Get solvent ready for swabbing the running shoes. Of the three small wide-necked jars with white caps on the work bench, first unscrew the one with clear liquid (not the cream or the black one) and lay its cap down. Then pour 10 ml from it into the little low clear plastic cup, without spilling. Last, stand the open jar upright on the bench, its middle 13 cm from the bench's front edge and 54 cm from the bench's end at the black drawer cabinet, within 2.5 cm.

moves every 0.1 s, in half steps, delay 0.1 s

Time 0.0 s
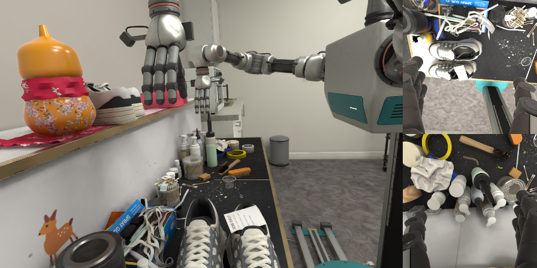C512 R501521503500600500480500402126t500425645i523574647m500574647r477574647e571474551 L483498367500600500520500598126t500576645i523426647m500426647r477426647e541455309

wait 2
Li500498499r500498499
Li500490495r500490495
Li500486493r500486493
Li500480489r500480489
Li500485491r500485491
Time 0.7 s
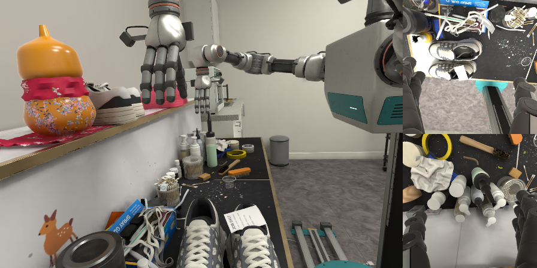C512 R501521503500600500480500402126t500425645i523574647m500574647r477574647e571474551 L483499367500600500520500598126t500576645i523413640m500426647r477413640e541455309

Li500487491r500487491
Li500491492r500491492
hold
Li500496497r500496497
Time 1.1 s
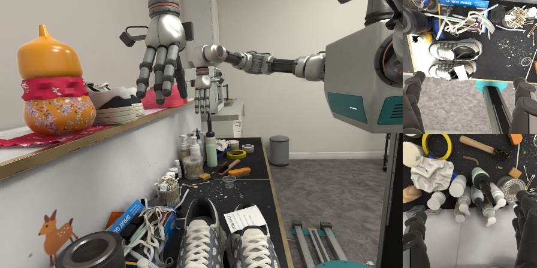C512 R501521503500600500480500402126t500425645i523574647m500574647r477574647e571474551 L483499367500600500520500598126t500576645i523400631m500426647r477400631e541455309

Ri500503499r500503499
Ri500511495r500511495
Ri500517491r500517491
Ri500521487r500521487
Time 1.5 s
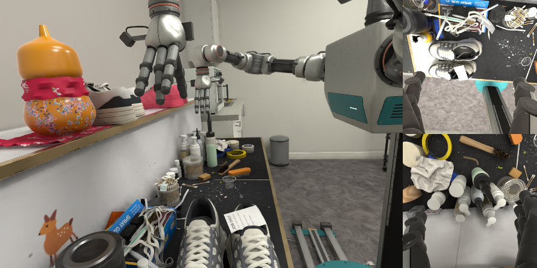C512 R501521503500600500480500402126t500425645i523582643m500574647r477582643e571474551 L483499367500600500520500598126t500576645i523397629m500426647r477397629e541455309

Ri500517489r500517489
Ri500512492r500512492
Ri500508494r500508494
hold
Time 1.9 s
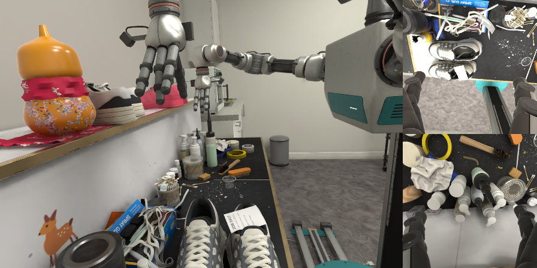C512 R501521503500600500480500402126t500424645i523602630m500574647r477602630e571474551 L483499367500600500520500598126t500576645i523397629m500426647r477397629e541455309

Rt500501500 Lm500501500
R507502493498502499500t500506500m500494500 L499502502500498500500t500494500m500506500
R516504482496504500500t500512500m500489500 L499506506503494499500t500488500m500512500
R530508462492508502500t500511500m500489500 L497512512504488500500m500512500
R547514442487512502500t500510499m500490499 L495520520505482499500t500490499m500511499
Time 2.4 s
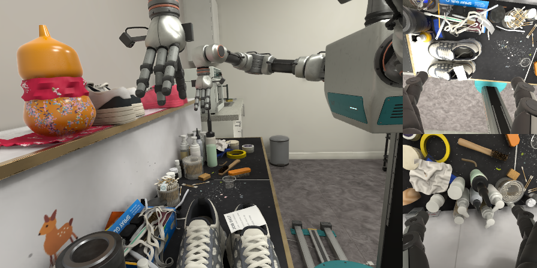C512 R503522500500600498478498403116t500432646i523603629m500565647r477603629e572475552 L483499368500600501517499599115t500568646i523397629m500435647r477397629e541456309

R558518428481516500500t500508499m500489499 L495526527507476500500t500492500m500511500
R559522423477520500500t500506500m500489500 L494530534510472499500t500493500m500511500
R553528425473522498500t500506500m500488500e512518515 L493534535510470499500t500494500m500512500
R546530429473524495500t500506500m500487500 L493534535510470499500t500494500m500512500
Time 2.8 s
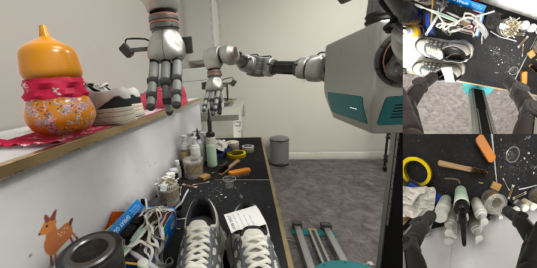C512 R515526484498599484465484408094t500441645i523603629m500553647r477603629e575478556 L482505374500600507498493600093t500559646i523397629m500448647r477397629e539459311

R539530437471526494500t500508500m500488500 L493536535510470499500t500493499m500512500
R530532443471526494500t500508500m500488500 L493534535510470499500t500492499m500512500
R524532449471526494500t500509500m500489500 L493534535510470499500t500491500m500512500
R521532454472526492500t500509500m500495500 L491534537510470499500t500491500m500506500
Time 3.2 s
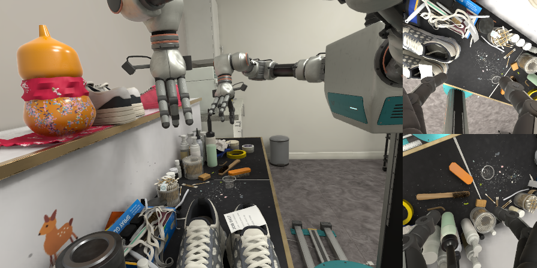C512 R523533470497594465447468421072t500448645i523603629m500538647r477603629e578486559 L480513382499599514475486596071t500551645i523397629m500462647r477397629e536462313

R518532459472524492500t500509500m500495500 L491536537510470499500t500490500m500505500
R516532463472524492500t500509500 L493534535510470499500t500491500m500504500
R511532467472526492500t500509500 L493534535510470499500t500491500e493508507
R510532469473526491500t500502500 L493534535510470499500t500489500e491508511
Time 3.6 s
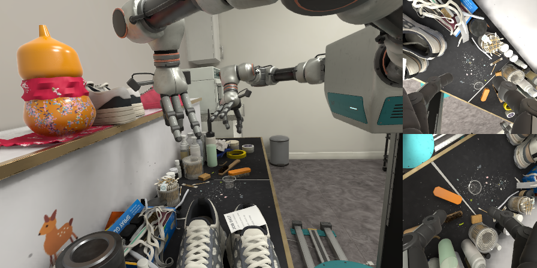C512 R527540461494585447432458441057t500458645i523603629m500533647r477603629e581495562 L478521391496598521453480586055t500542645i523397629m500469647r477397629e534465315

R511530471473526491500t500509499i500499501m500485497r500499501 L493536538512468500500t500491499i500501501m500514497r500501501e492510509
R511530471473524491500t500502500i500500499m500499500r500500499 L493536538512468500500t500498500i500500499m500501500r500500499
R508528472473524491500t500505499m500502500 L493536535510470499500t500496500
R507528474473526491500t500503500 L491536537510470499500
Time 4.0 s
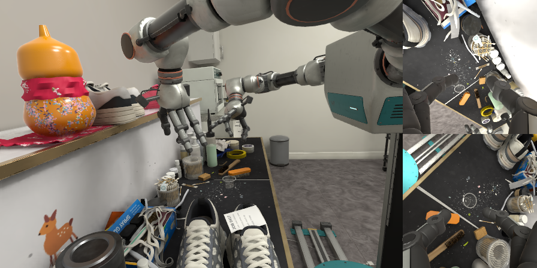C512 R529546454488573433419454464045t500464645i523601630m500526646r477601630e585504563 L476529399490596527434474570041t500534645i523399630m500475646r477399630e532467318

R508528475471526489500i500504496r500504496 L493536538510470499500i500496496r500496496
R508526475471524489500i500504496r500504496 L493536538510470499500t500499500i500496496r500496496
R508526475473524491500i500504496r500504496 L493536538510470499500i500496496r500496496
R510526476473524491500i500504496r500504496 L491538537510470499500i500496496r500496496
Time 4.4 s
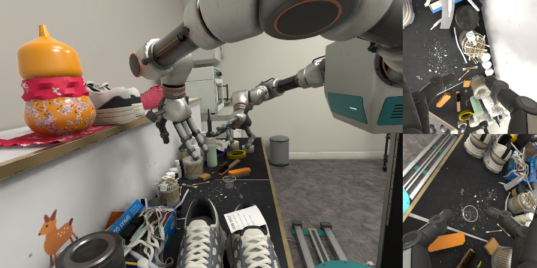C512 R530552448480559422411456490048t500466645i523599632m500531646r477599632e591516564 L475537408485594531419470551042t500531645i523400632m500471647r477400632e529470322

R510526476474524489500i500504496r500504496 L491536537510470499500i500496496r500496496
R509526477474526489500i500504496r500504496 L492536540510470499500i500496496r500496496
R510524476473526491500 L494538541510470499500
R510522476473524491500 L492536540510470499500
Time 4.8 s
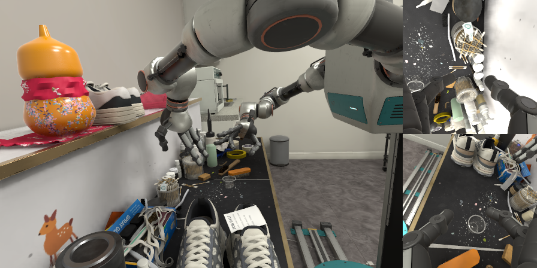C512 R532557442469546417408465515047t500466645i523599632m500531646r477599632e600533561 L473545416478592533409468528042t500531645i523401632m500471647r477401632e526472328

R510522476472524488500 L492536540510470499500
R512522477472524488500i500504496r500504496 L492538540510468499500r500496496
R513522475474524489500 L492538540509468501500e488500542
R514522473474526489500 L492538540509470501500i500496496e488496551
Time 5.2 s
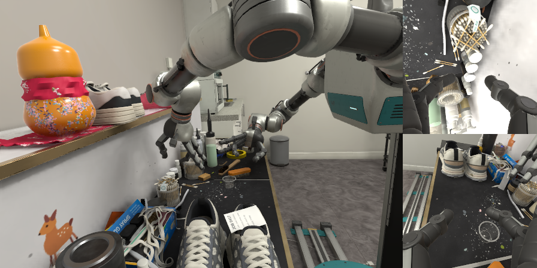C512 R534562437457532415410479538047t500466645i523599633m500531646r477599633e613552552 L471554425471589534405468504042t500531645i523401632m500471647r477401633e523474337

R515520476474526489500i500504496r500504496 L493536538510472499500r500496496
R515518476474524489500 L494532534510474499500
R511514481479518492500 L496524526505480499500i500496496
R508510486487512494500i500504496r500504496 L498514515503488499500r500496496
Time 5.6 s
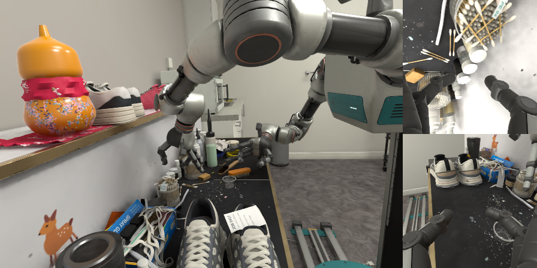C512 R537565431445520419417496556047t500466645i523598633m500531646r477598633e630568537 L469561433465587534407469482042t500531645i523401633m500471647r477402633e521474347

R504506493492508498500 L498508508502494501500
Li500496496
Ri500504496r500504496 Lr500496496
R498500499
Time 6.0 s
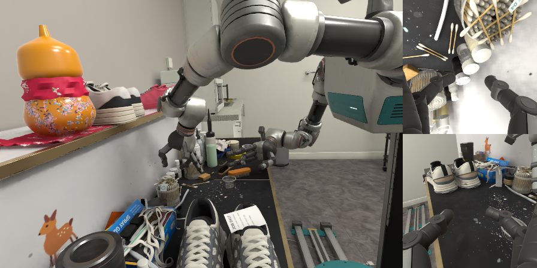C512 R538566430441517421420500560047t500466645i523598633m500531646r477598633e633571533 L469563435463587533408469478042t500531645i523402633m500471647r477402633e521474348

Li500496496
L499504502
Ri500504496r500504496 L498508503r500496496
L494518506
Rr500506494 L490528508i500496496
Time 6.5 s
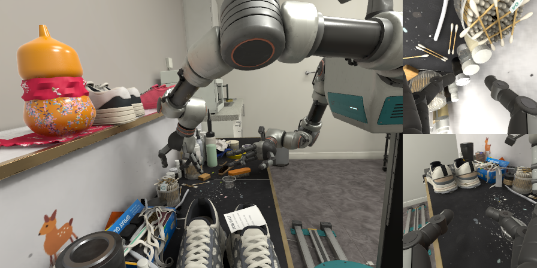C512 R538566430441517421420500560047t500466645i523598633m500531646r477598633e633571533 L468564435463587533408469478042t500531645i523402633m500471647r477402633e520476349

L489532510r500493494
Ri500504496 L489530510
Rr500504496 L490526508r500496496
L490524508i500496496
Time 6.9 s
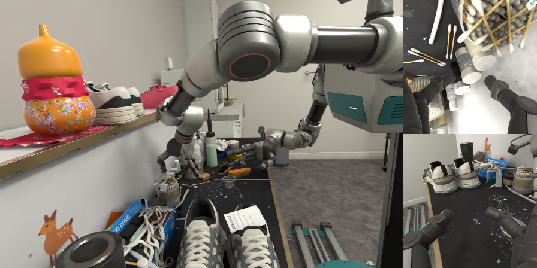C512 R538566430441517421420500560047t500466645i523598634m500531646r477599632e633571533 L466571437463587533407469478042t500531645i523402633m500471647r477398629e519482352

L491518506
Ri500504496 L495512504r500496497
L498506503r500496496
Rr500504496 Li500496496
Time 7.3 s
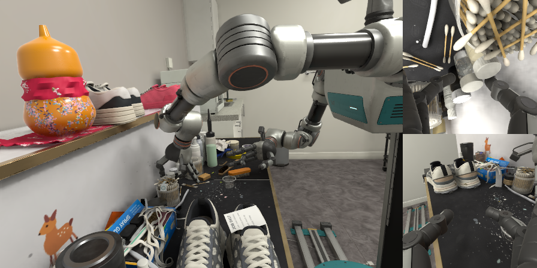C512 R538566430441517421420500560047t500466645i523597634m500531646r477598633e633571533 L464574439463587533407469478042t500531645i523402634m500471647r477399631e519484354

Lr500499499
Ri500504497
Lt500499500i500495495m500501500
Rr500504496 Lt500495500m500505500
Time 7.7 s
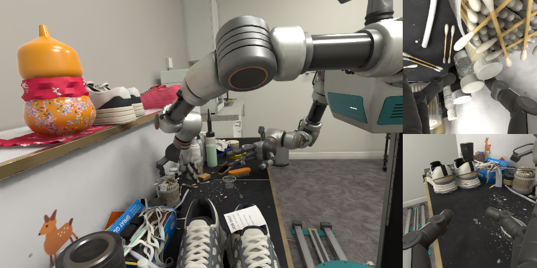C512 R538566430441517421420500560047t500466645i523598633m500531646r477598633e633571533 L464574439463587533408469478042t500531645i523403634m500471647r477397629e519484354

Ri500504496
Lt500495500m500505500
Ri500504497 Lt500495500m500505500
Rr500506494 Lt500495500m500505500
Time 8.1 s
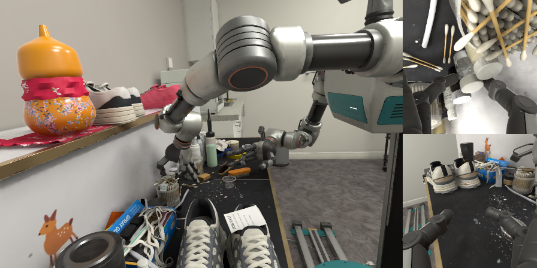C512 R538566430441517421420500560047t500466645i523599632m500531646r477598633e633571533 L464574439463587533408469478033t500527645i523402633m500476647r477397629e519484354

Lt500498499m500503499
Ri500501499r500504496 Lt500495498i500497497m500509497r500503503
Rr500504496 Lt500492497i500501500m500515495r500506505
Lt500490497i500503503m500517494r500506505
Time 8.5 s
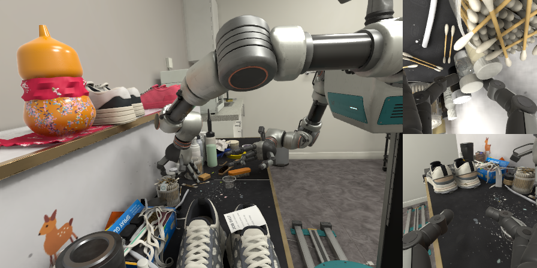C512 R538566430441517421420500560047t500466645i523603629m500531646r477598633e633571533 L464574439463587533408469478029t500525645i523404635m500478646r477399631e519484354

Rr500504496 Lt500489497i500504503r500506505
Li500504503r500506505
Lr500506505
Li500504503m500516495r500507505
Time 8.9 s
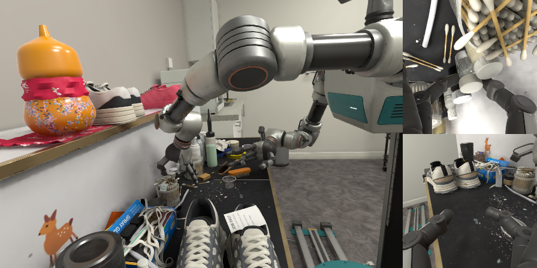C512 R538566430441517421420500560047t500466645i523602629m500531646r477598633e633571533 L464574439463587533407469478027t500524644i523408638m500479646r477406637e519484354

Rr500504496
L500498500
L501492498r500502501
L508478498
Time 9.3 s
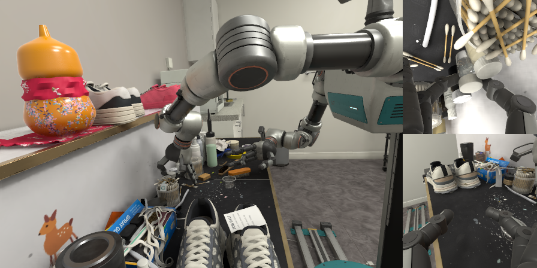C512 R538566430441517421420500560047t500466645i523602629m500531646r477598633e633571533 L464573439463587533408469478027t500524644i523411640m500479646r477411640e519484354

Rr500504496 L520466498r500502501
L533460499r500504502
L547460503
L560468497r500504502
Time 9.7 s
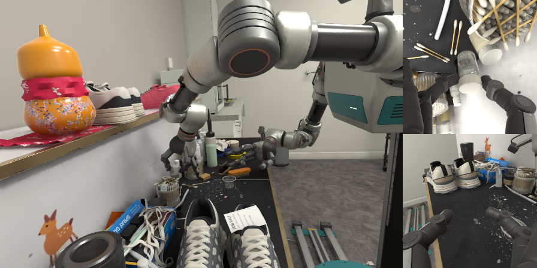C512 R538566430441517421420500560047t500466645i523602629m500531646r477598633e633571533 L472565439463587533408469478026t500523644i523411640m500479646r477415642e520475351

Rr500504496 L569476486499498497500r500504502e509470470
L570484466
R501500498 L568490443501498498500r500503502
L569496430502496497500
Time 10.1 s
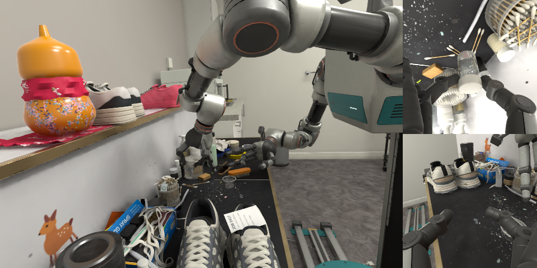C512 R538566430441517421420500560047t500466645i523602629m500531646r477597634e633571533 L487561431463587533408469476026t500523644i523411640m500479646r477419644e523468342

L569500425500494496500e520502421
Rr500504496 L569504425499492495500r500500499e522510418
L569510425501492494500e526506427
L568518427501490494500
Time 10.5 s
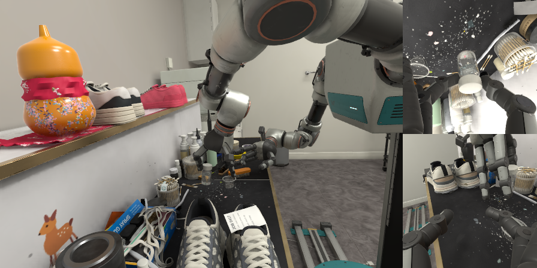C512 R538566430441517421420500560047t500466645i523602629m500531646r477597634e633571533 L502562415464587532408472471026t500523644i523411640m500479646r477420644e528468325

L567522429501488491500r500502501
Rr500504497 L558528439501488491500
L547532454501488494500e519540450
L532534470500492496500e511544467
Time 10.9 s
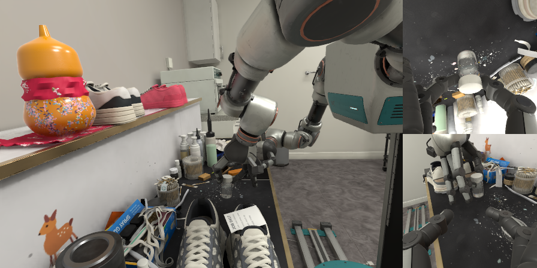C512 R538566430441517421420500560047t500466645i523602629m500531646r477598633e633571533 L515568401465589530410477463026t500523644i523411640m500479646r477422645e533474312

Rr500504496 L513534487
L502528497
Rr500504497 L500516500
L500508500
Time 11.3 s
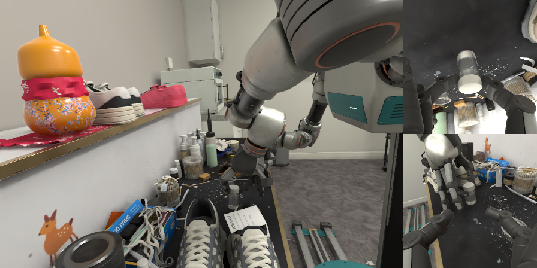C512 R538566430441517421420500560047t500466645i523602629m500531646r477599632e633571533 L517574400466589530410478461026t500523644i523411640m500479646r477422645e533480310

hold
Rr500501499
hold
Lm500511497
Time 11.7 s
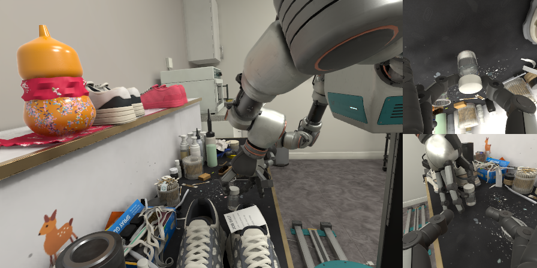C512 R538566430441517421420500560047t500466645i523602629m500531646r477603629e633571533 L517574400466589530410478461026t500523644i523411640m500479646r477422645e533480311

Lt500495499i500501500m500510497r500501500
Lt500509505i500505503m500495503
Lt500532506m500476506r500503501
Lt500546502i500511505m500455501r500503501
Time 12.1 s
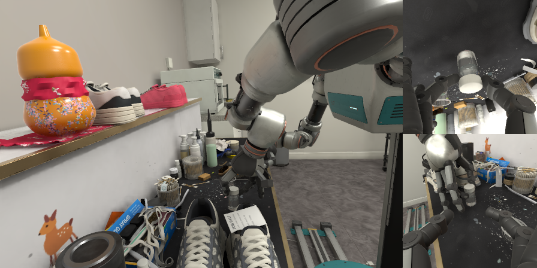C512 R538566430441517421420500560047t500466645i523602629m500531646r477602629e633571533 L516574400466589530410478462041t500531648i523415642m500472650r477423645e533480311

Lt500544497i500510504m500462499
Lm500475497
Li500504501m500484496
Lt500507497m500489497
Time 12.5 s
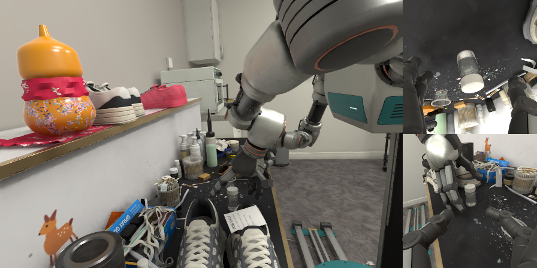C512 R538566430441517421420500560047t500466645i523602629m500531646r477602629e633571533 L517574400466589530410478462122t500572647i523425647m500433649r477426646e533480311

Lm500494497r500502500
L500500500498498496500t500496499i500506500m500504499r500507501
L499496502494498491500t500490499i500511499m500511499r500512500
L497492501489500487500t500489500i500511500m500511500r500512500
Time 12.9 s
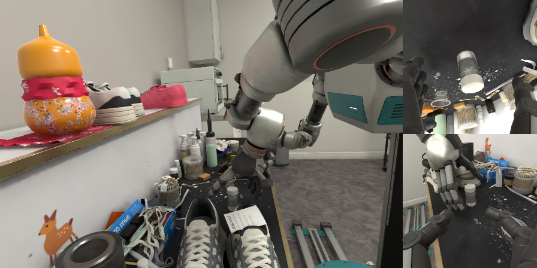C512 R538566430441517421420500560047t500466645i523602629m500531646r477602629e633571533 L516574400468591527410480461119t500570646i523432647m500433647r477433647e532479312

L496490502484502481500t500490499i500511499m500511499r500511499
L496490502479500478500t500492500i500512500m500512500r500511500
L495488504478500475500t500494500i500512500m500512500r500512500e482476541
L495488504480500476500t500494500i500512500m500512500r500512500e484482542
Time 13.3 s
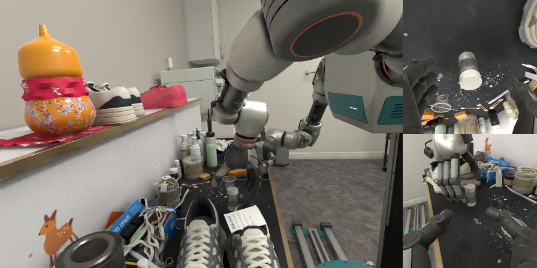C512 R538566430441517421420500560047t500466645i523602629m500531646r477602629e633571533 L516572400484598514407490464094t500560645i523447647m500447647r477447647e529474319

L493488503480500476500t500493499i500512500m500512500r500512500
L496490502482500480500t500492499i500512500m500512500r500512500
L496492502488500485500t500491499i500512500m500512500r500512500
L497496501494514491500t500490500i500512500m500512500r500512500
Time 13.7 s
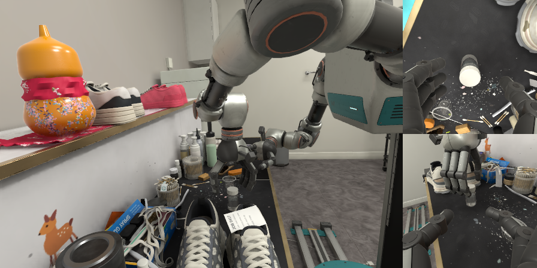C512 R538566430441517421420500560047t500466645i523602629m500531646r477602629e633571533 L515569400499600501406499465073t500552645i523460647m500461647r477461647e526473326

L500498500498534496500t500489500i500511500m500506500r500510500
L500500500500562500500t500489500i500505500m500505500r500505500
L500502500499586502500t500490500i500504500m500504500r500504500e499502497
L500502500500600500500t500488500r500502500
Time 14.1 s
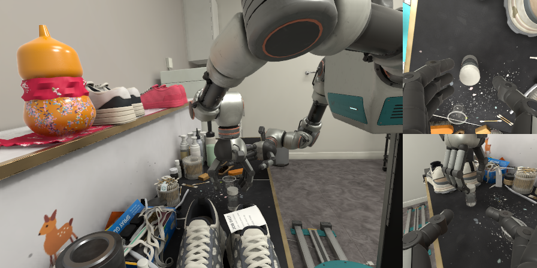C512 R538566430441517421420500560047t500466645i523602629m500531646r477602629e633571533 L515569400500600500400500508054t500541645i523469647m500469647r477470647e526474326

L502502501500604500500t500499500m500501500
L500502500502604501500t500496499i500504499m500504499r500504499e501500498
L500500500500604500500t500496500i500501500m500501500r500501500
L500500500500602500500r500499500
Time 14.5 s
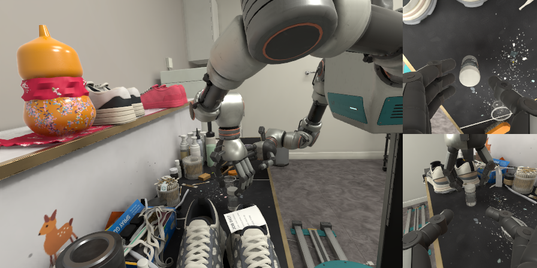C512 R538566430441517421420500560047t500466645i523602629m500531646r477602629e633571533 L515569400500600500436500577046t500535645i523472646m500472646r477473646e526475326

L500500500500602500500t500495500r500498500
L500502500500604500500i500501500m500502500r500501500
L500502500500604500500t500498500i500499500m500499500r500499500e500502496
L500500500500604500500m500499500
